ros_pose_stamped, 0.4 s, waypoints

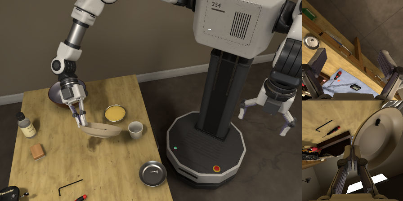R 735 -284 157, 46 68 -57, -62 71 34, 2. L 564 247 317, 0 0 -100, 0 100 0, 96. Camera 1070 217 850, -58 -37 -73, -53 85 -1
right_pose: {position: {x: 0.7347, y: -0.2838, z: 0.1571}, orientation: {x: -0.237, y: 0.854, z: 0.299, w: 0.354}}
right_gripper: {position: 0.0022}
left_pose: {position: {x: 0.5637, y: 0.2471, z: 0.3175}, orientation: {x: 0.000, y: -1.000, z: 0.000, w: 0.001}}
left_gripper: {position: 0.0960}

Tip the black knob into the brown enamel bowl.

right_pose: {position: {x: 0.7115, y: -0.3946, z: 0.1628}, orientation: {x: -0.216, y: 0.858, z: 0.286, w: 0.368}}
right_gripper: {position: 0.0000}
left_pose: {position: {x: 0.5637, y: 0.2469, z: 0.3175}, orientation: {x: 0.000, y: -1.000, z: 0.000, w: 0.001}}
